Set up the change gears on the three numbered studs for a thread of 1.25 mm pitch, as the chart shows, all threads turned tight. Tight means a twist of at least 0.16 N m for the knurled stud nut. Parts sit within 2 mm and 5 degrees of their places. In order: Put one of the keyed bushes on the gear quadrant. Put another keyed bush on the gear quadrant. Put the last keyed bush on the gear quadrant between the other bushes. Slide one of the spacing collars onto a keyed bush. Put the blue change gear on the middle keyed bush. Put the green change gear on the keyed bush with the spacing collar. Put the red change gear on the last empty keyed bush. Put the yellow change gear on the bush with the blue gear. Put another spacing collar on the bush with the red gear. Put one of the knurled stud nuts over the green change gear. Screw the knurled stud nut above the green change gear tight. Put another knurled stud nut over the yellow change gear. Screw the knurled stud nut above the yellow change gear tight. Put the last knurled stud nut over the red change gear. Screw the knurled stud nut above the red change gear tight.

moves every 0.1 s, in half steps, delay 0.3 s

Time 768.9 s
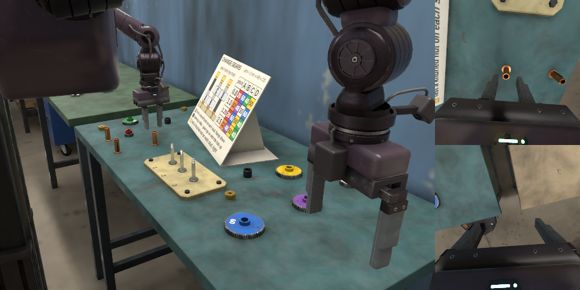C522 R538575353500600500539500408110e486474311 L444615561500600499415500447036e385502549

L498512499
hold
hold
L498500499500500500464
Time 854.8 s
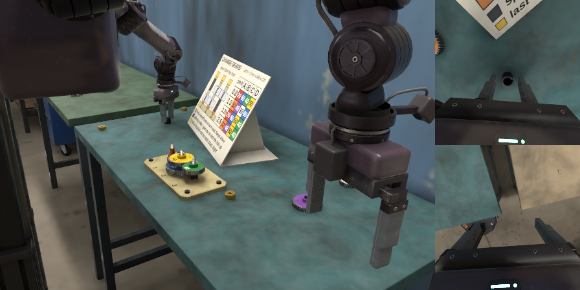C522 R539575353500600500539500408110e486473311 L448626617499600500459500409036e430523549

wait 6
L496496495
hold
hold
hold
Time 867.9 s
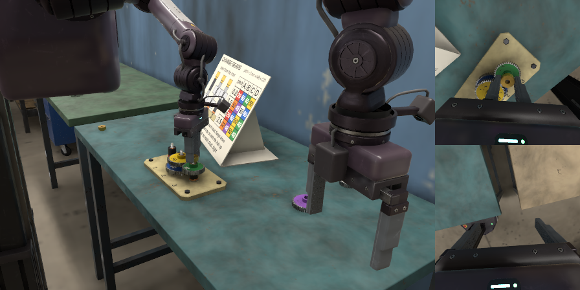C522 R539575353500600500539500408110e486473311 L482611488500600500453500412027e449507545

L497500501500614500500
L497500501500614500500e520474491
L497500501500612500500e510488495
L497500501500612500500
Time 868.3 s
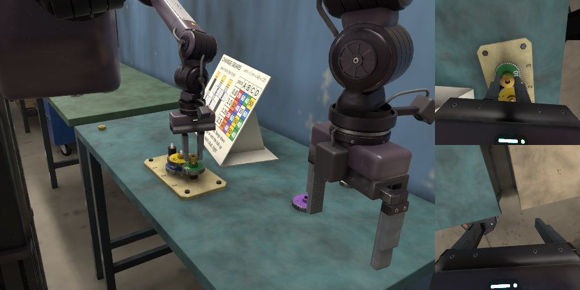C522 R539575353500600500539500408110e486473311 L482611489500600500402500479027e452503544

L497500501500612500500e505500499
L497500501500614500500e502504501
L497500501500614500500
L497500501500612500500e502504501
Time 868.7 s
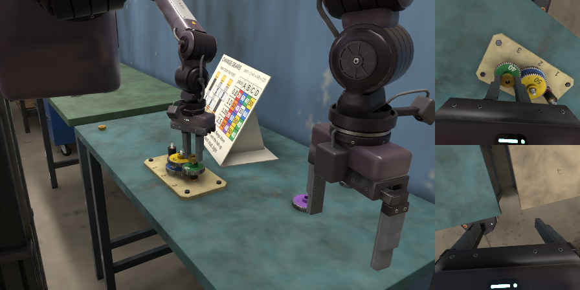C522 R539576353499600500539500408110e486473311 L483611489500600500421500562027e454499543

L496500500500612500500
L496500500500614500500e502504501
L496500500500614500500
L496500500500612500500e503500499
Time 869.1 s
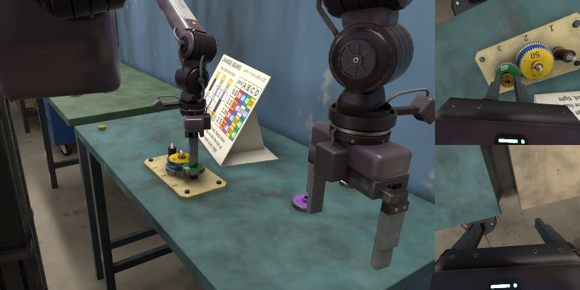C522 R539575353500600500539500408110e486473311 L483611488500600500497500600027e454500542

L496500500500612500500e500502500
L496500500500612500500e502502501
L496500500500614500500e499504502
L496500500500606500500
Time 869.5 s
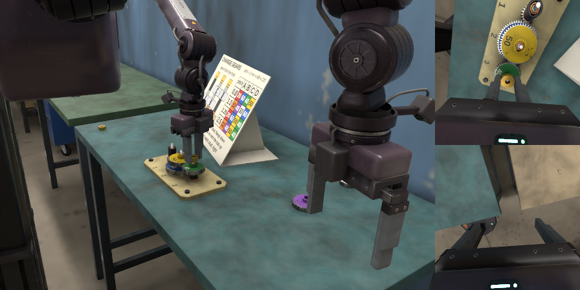C522 R539575353500600500539500408110e486473311 L483611488500600501575500566027e455499542

L497500501500564500500
L497498501500522500500
hold
hold
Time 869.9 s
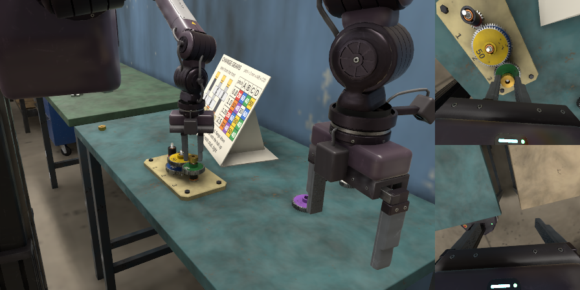C522 R539575353500600500539500408110e486473311 L482611488500600500599500488027e455499542

L497500501500500500510
L497500501500500500508
hold
hold
hold
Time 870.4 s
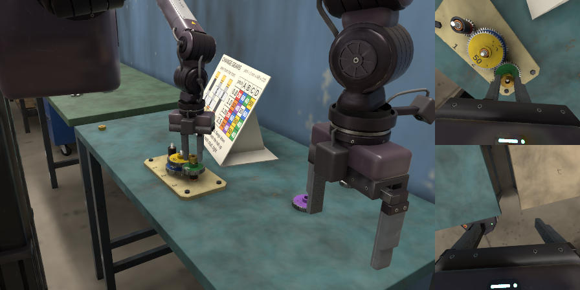C522 R539575353500600500539500408110e486473311 L482611488500600500598500478027e455498542

hold
L497498501500492500500
L497498501500452500500
L496498502500408500500
L498500503498390499500
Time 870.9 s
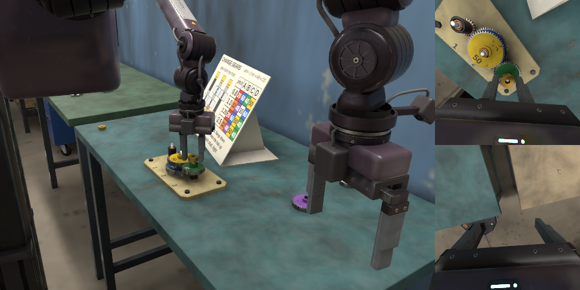C522 R539575353500600500539500408110e486473311 L482611488500600500598500478035e455499542

L499500502499388497500
L497498501500388500500
L497498501500386500500e495516501
L497500501500386500500
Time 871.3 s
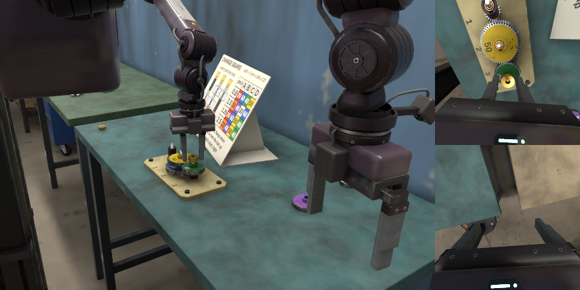C522 R539575353500600500539500408110e486473311 L482611488500600500593500536035e452502544

L497500501500388500500
L499500502500388500500
L497500501501386498500
L497498501501386498500e495512501
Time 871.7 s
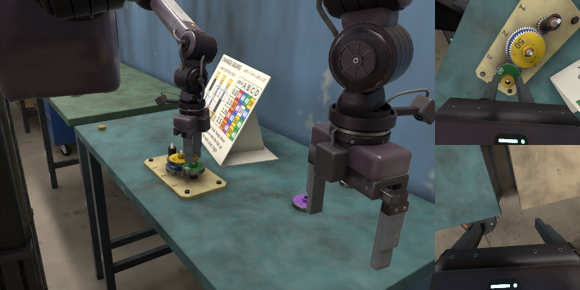C522 R539575353500600500539500408110e486473311 L482611488500600500532500595035e450507545

L497498501500388500500
L497500501500388500500
L497500501500388500500
L497498501500388500500
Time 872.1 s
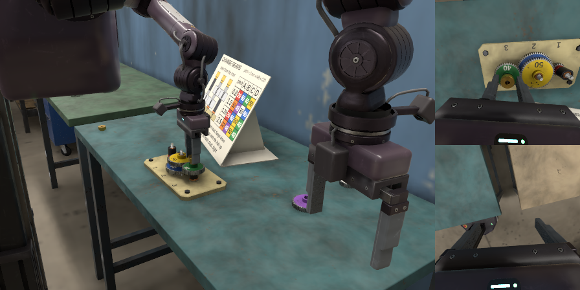C522 R539575353500600500539500408110e486473311 L482611488500600500448500586035e447511545

L497500501500386500500e495510501
L497500501500386500500
L499498502500388500500
L497500501500388500500e492512502
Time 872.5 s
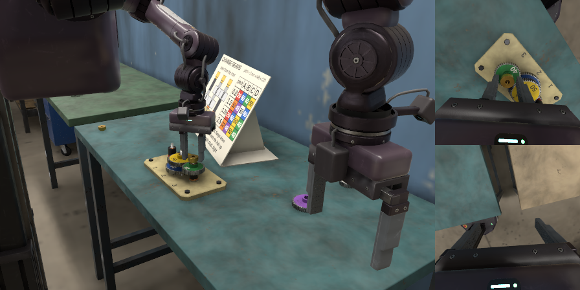C522 R539575353500600500539500408110e486473311 L482611488499600500401499516035e445515546

L497500501501388498500e503498499
L497500501501388498500e504494500
L497498501500388500500
L497498501498386499500
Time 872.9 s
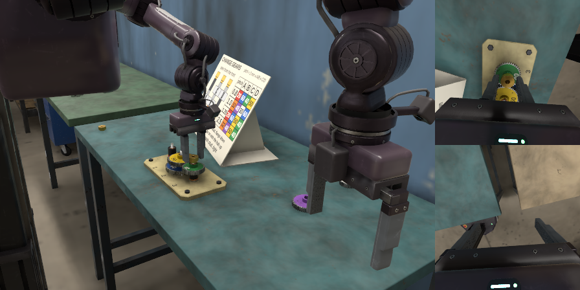C522 R539575353500600500539500408110e486473311 L482611488500600500425499434035e443518546

L497500501498394499465
L497500501500436500500
L497500501500480500500
hold
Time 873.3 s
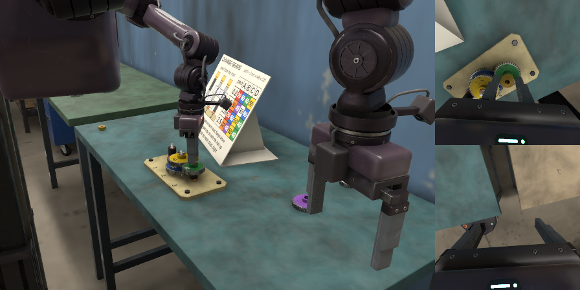C522 R539575353500600500539500408110e486473311 L482611488500600500502500400035e442519546

L497498501500500500500
hold
L497498501500508500500
L497498501500548500500e506490501
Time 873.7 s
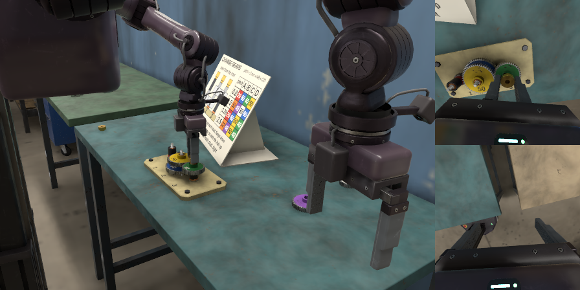C522 R539575353500600500539500408110e486473311 L482611488500600500530500405027e442520546

L497498501500592500500
L497498501500610500500e512482500
L497498501500612500500
L497498501500612500500
